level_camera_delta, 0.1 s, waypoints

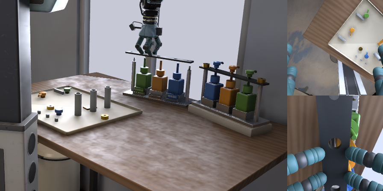R 35 303 1622, 0 100 0, 48 0 88, 22, tips 19 -19 109, 19 19 109, -19 19 109, -19 -19 109. L -472 26 1593, 0 100 0, 100 0 -9, 112, tips 19 66 131, 19 -66 131, -19 -66 131, -19 66 131. Base. Camera 478, 2 28 96, 100 -6 0

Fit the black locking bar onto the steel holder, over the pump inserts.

R508504522500500500486t500515489i500478481m500478481r500521482 L500500500500500500500 B500500500
